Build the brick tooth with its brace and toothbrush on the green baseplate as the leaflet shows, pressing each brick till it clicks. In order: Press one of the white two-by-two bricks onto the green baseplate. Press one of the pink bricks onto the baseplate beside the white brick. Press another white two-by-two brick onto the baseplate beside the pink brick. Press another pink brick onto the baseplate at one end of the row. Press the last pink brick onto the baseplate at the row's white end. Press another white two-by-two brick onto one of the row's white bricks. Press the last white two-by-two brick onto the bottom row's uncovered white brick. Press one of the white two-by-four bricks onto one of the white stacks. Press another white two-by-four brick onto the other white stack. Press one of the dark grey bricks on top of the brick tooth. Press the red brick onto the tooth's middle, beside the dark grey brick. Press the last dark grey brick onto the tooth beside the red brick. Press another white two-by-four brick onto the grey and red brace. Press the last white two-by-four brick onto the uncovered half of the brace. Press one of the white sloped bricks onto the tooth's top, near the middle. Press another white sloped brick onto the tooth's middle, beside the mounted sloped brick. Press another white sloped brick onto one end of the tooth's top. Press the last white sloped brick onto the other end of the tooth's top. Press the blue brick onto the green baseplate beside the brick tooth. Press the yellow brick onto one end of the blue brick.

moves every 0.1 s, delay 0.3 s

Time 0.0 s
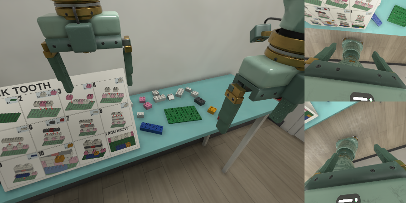C539 R547554295500600500598500521110e614526291 L473544311500600499598500521110e414499270 E488539

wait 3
Re501498498 Le499498500
Re502496497 L500501500e499497500
R500500499e502494496 Le499495500
R500501499e502494496 Le499496500
Re503493495 Le499494500
Re503492495 Le499494500
Re503491494 Le499492500
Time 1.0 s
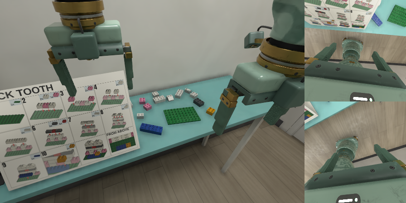C539 R547559297500600500598500520110e614528292 L472548313500600499598500521110e414501272 E488539

Re503490494 Le499492500
Re503488493 Le499491500
Re503487493 Le499491500
Re503487493 Le500491499
R500500500e502489494 Le500492499
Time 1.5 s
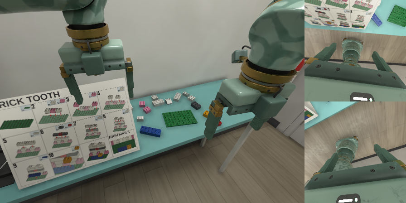C539 R546568301500600500598500521110e614534294 L472558317500600499598500520110e413508276 E488539

Re502489495 L500500500e500493500
Re502488495 Le500492500
Re502488494 Le500492499
R500499499e502488494 Le500491499
Re501487494 Le501491499
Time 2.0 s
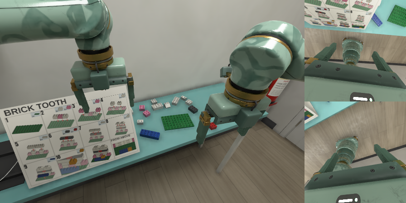C539 R545580306500600500598500521110e614538295 L471570322500600499598500520110e412515281 E488539

Re501487495 Le501491499
Re501488496 L500499500e501493499
Re501491497 Le500494499
R500498500e501493497 Le500495499
Re500493497
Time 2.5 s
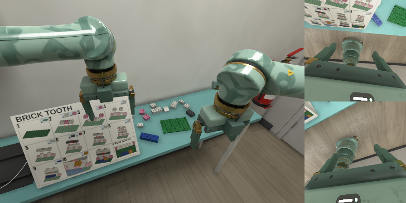C539 R544592310500600500598500521110e614543296 L470581326500600499598500520110e411521284 E488539

L499498499
hold
hold
hold
hold
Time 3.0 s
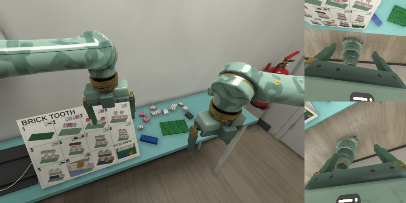C539 R544597311500600500598500521110e614546297 L469586327500600499598500520110e411525285 E488539

hold
E501507
E505528
E511554
E514570
